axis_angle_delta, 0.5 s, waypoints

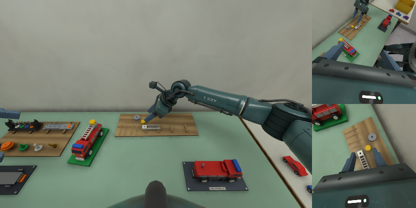R 539 33 87, 12 61 -78, 98 -19 1, 49. L 290 335 278, 38 -73 -57, -90 -42 -6, 110. Base. Head 0 40. Camera 114 0 510, 77 0 -64, 0 -100 0

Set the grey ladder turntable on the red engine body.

right position: 5.1 6.6 -2.1; rotation: -0.03 -0.13 -0.99 2.2
left position: 0.0 0.0 0.0; rotation: -0.94 -0.07 -0.34 0.1
base: 0.0 0.0 0.0
head: 0.1 0.0
